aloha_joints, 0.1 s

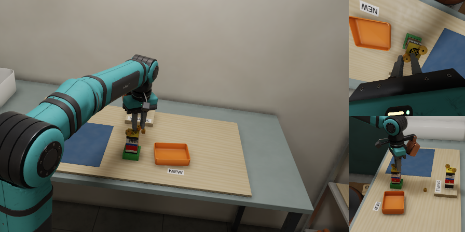R joints 5 -2 102 0 80 -48, 638 -47 958, 0 -1 -100, -69 72 -1, 19. Camera -322 -348 1652, 83 15 -53, 26 -96 13
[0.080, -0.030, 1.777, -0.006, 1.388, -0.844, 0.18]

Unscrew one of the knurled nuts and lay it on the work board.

[0.080, -0.030, 1.770, -0.006, 1.397, -1.089, 0.00]
